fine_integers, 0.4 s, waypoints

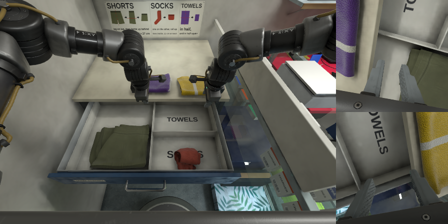R 584 -179 227, 30 0 -96, 96 0 30, 58. L 589 104 226, 29 0 -96, -96 1 -29, 26. Base. Head 0 52. Camera 125 0 706, 62 0 -78, 0 -100 0
58447,-17852,22682,20597,20617,3118,5807,58913,10361,22588,-20536,20715,-3058,2574,0,0,0,-5,9008

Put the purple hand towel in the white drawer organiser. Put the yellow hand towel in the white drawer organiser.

61447,-17854,22682,20635,20666,3037,5207,62913,10359,22588,-20539,20721,-3053,4774,7,0,6,-5,8945
